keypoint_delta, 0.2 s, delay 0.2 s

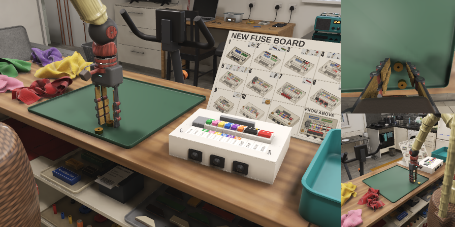R -194 452 945, -1 100 -1, 81 0 -58, 42. Base. Camera 480, 0 42 91, 100 0 0

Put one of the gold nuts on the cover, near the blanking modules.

R499501499526500483477500517 B500500500
